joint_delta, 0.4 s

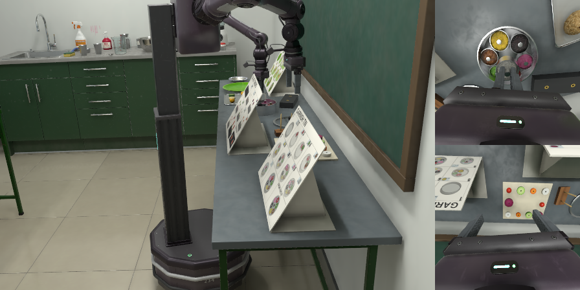R joints -31 105 22 126 -73 3 139, 359 -347 305, 2 -1 -100, 9 100 -1, 110. L joints 75 61 -109 89 -58 -6 77, 443 366 120, 0 0 -100, 64 77 0, 12. Torso joints 861. Base. Camera -225 -1865 684, 17 92 -35, 98 -20 -4

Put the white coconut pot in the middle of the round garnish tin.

L485478468470545506496495 B500500500
